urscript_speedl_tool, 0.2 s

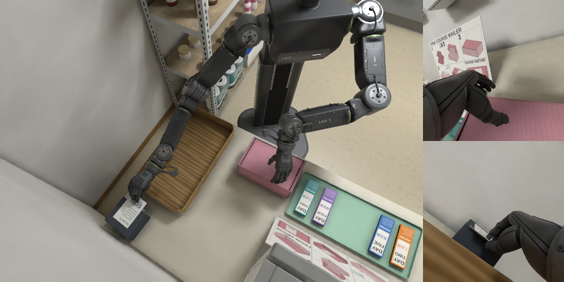R -364 1080 301, -43 67 -61, -38 -74 -55, 2, tips 12 31 105, 18 45 106, 3 46 105, -11 43 103, -24 46 92. L 150 1035 381, -30 95 -7, -10 4 99, 59, tips 13 -3 105, 17 -75 106, 3 -76 105, -10 -76 102, -23 -77 91. Base. Camera 1162, -7 89 45, 100 7 0

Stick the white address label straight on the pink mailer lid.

speedl(in_tool([0.000, 0.000, 0.000, 0.00, 0.00, 0.00]), a=5) # right
rq_move(255) # right
set_thumb([0.005, 0.040, -0.017]) # right
set_index([0.001, -0.011, -0.006]) # right
set_middle([0.000, -0.006, -0.001]) # right
set_ring([-0.002, -0.006, -0.006]) # right
set_little([0.000, 0.000, 0.000]) # right
speedl(in_tool([0.000, 0.000, 0.000, 0.00, 0.00, 0.00]), a=5) # left
rq_move(66) # left
set_thumb([0.000, 0.000, 0.000]) # left
set_index([0.000, 0.000, 0.000]) # left
set_middle([0.000, 0.000, 0.000]) # left
set_ring([0.000, 0.000, 0.000]) # left
set_little([0.000, 0.000, 0.000]) # left
set_base([0.000, 0.000, 0.00])
